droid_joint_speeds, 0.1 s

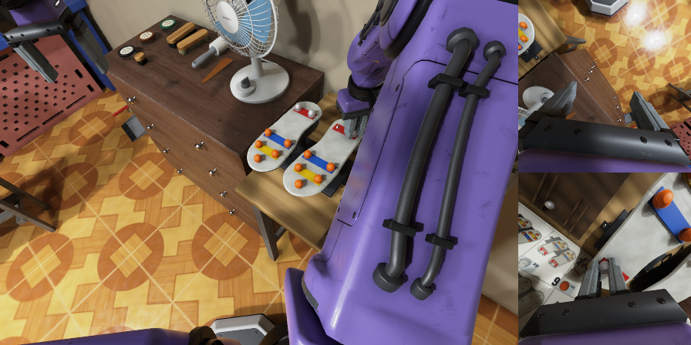R joints 129 27 -6 80 -2 -54 -5, 540 -451 167, 0 0 -100, -10 100 0, 18. L joints 140 -3 23 61 17 -97 51, 588 100 417, 0 0 -100, 0 100 0, 94. Torso joints 811. Base. Camera 111 -238 681, 56 5 -83, -10 -99 -13

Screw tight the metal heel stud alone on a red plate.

[-0.09, -0.32, -0.33, -0.04, 0.71, -0.02, 1.59, 1.00, 0.00, 0.00, 0.00, 0.00, 0.00, 0.00, 0.00, 0.00, 0.000, 0.000, 0.000, 0.00]
